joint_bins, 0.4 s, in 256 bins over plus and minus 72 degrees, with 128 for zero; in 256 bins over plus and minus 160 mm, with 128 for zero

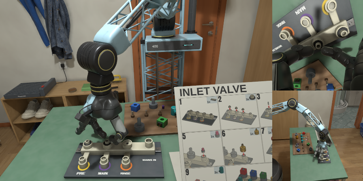R joints -5 65 -39 70 40 58 82, 863 -222 64, -1 -2 -100, -50 -87 2, 16, tips 0 -21 158, 30 113 167, 0 18 160, -30 117 163. Torso joints 555. Base. Camera 1335 -63 458, -90 -10 -42, -9 99 -6

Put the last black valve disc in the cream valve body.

120 114 137 149 119 115 80 27 128 128 128 128 129 127 128 128 128 128 130 127 127 128 128 128
